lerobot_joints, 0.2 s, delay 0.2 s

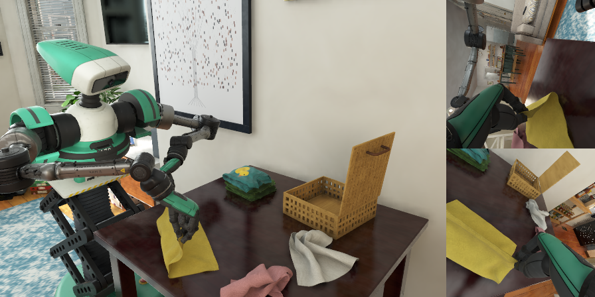R joints 105 34 -89 77 93 -61 -15, 651 -89 849, 0 -13 -99, 56 82 -11, 0, tips 14 41 125, 25 48 125, 5 48 126, -10 43 56, -22 42 51. L joints 63 62 -60 136 65 -39 -41, 453 33 841, 61 -22 -76, 17 97 -14, 0, tips 14 -39 125, 24 -48 125, 7 -50 125, -10 -43 56, -22 -42 51. Torso joints 139. Camera 1264 -603 1352, -63 71 -32, 75 66 -3
{"right_j1.pos": 105.3, "right_j2.pos": 33.8, "right_j3.pos": -88.7, "right_j4.pos": 76.8, "right_j5.pos": 93.2, "right_j6.pos": -60.6, "right_j7.pos": -15.2, "right_grip.pos": 0, "right_thumb_x.pos": 14.2, "right_thumb_y.pos": 40.7, "right_thumb_z.pos": 125.1, "right_index_x.pos": 25.1, "right_index_y.pos": 48.1, "right_index_z.pos": 125.1, "right_middle_x.pos": 5.4, "right_middle_y.pos": 47.5, "right_middle_z.pos": 126.0, "right_ring_x.pos": -9.9, "right_ring_y.pos": 43.0, "right_ring_z.pos": 55.7, "right_little_x.pos": -21.9, "right_little_y.pos": 41.7, "right_little_z.pos": 50.6, "left_j1.pos": 62.7, "left_j2.pos": 62.4, "left_j3.pos": -59.7, "left_j4.pos": 136.2, "left_j5.pos": 65.1, "left_j6.pos": -38.6, "left_j7.pos": -41.3, "left_grip.pos": 0, "left_thumb_x.pos": 13.6, "left_thumb_y.pos": -38.9, "left_thumb_z.pos": 125.4, "left_index_x.pos": 23.5, "left_index_y.pos": -48.4, "left_index_z.pos": 125.1, "left_middle_x.pos": 6.9, "left_middle_y.pos": -50.4, "left_middle_z.pos": 124.9, "left_ring_x.pos": -10.0, "left_ring_y.pos": -42.6, "left_ring_z.pos": 55.7, "left_little_x.pos": -21.9, "left_little_y.pos": -41.9, "left_little_z.pos": 50.7, "t1.pos": 139.4}

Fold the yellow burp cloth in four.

{"right_j1.pos": 104.1, "right_j2.pos": 26.9, "right_j3.pos": -89.7, "right_j4.pos": 68.9, "right_j5.pos": 92.3, "right_j6.pos": -61.2, "right_j7.pos": -16.3, "right_grip.pos": 0, "right_thumb_x.pos": 17.1, "right_thumb_y.pos": 60.8, "right_thumb_z.pos": 117.5, "right_index_x.pos": 21.1, "right_index_y.pos": 38.7, "right_index_z.pos": 121.5, "right_middle_x.pos": 5.5, "right_middle_y.pos": 38.8, "right_middle_z.pos": 120.7, "right_ring_x.pos": -10.3, "right_ring_y.pos": 42.6, "right_ring_z.pos": 55.7, "right_little_x.pos": -21.4, "right_little_y.pos": 41.4, "right_little_z.pos": 50.8, "left_j1.pos": 60.4, "left_j2.pos": 65.6, "left_j3.pos": -60.6, "left_j4.pos": 134.0, "left_j5.pos": 64.6, "left_j6.pos": -33.3, "left_j7.pos": -38.1, "left_grip.pos": 0, "left_thumb_x.pos": 16.6, "left_thumb_y.pos": -61.3, "left_thumb_z.pos": 117.0, "left_index_x.pos": 20.8, "left_index_y.pos": -38.4, "left_index_z.pos": 120.5, "left_middle_x.pos": 5.6, "left_middle_y.pos": -42.1, "left_middle_z.pos": 120.7, "left_ring_x.pos": -10.5, "left_ring_y.pos": -42.2, "left_ring_z.pos": 56.2, "left_little_x.pos": -21.5, "left_little_y.pos": -41.9, "left_little_z.pos": 50.6, "t1.pos": 140.5}
